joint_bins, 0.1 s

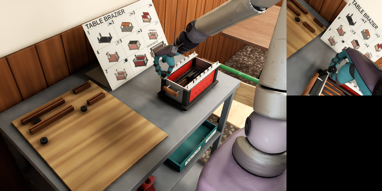R joints 55 26 37 113 16 15 -46, 516 -128 129, 0 0 -100, 99 12 0, 16, tips 11 31 124, 24 60 125, 7 64 125, -10 40 60, -21 40 54. Torso joints 680. Base. Camera -27 526 738, 54 -53 -65, -71 -71 0

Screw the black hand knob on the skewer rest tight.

107 124 107 130 126 125 148 3 129 129 128 128 128 128 128 128 128 128 128 127 128 128 128 128 128 128 128
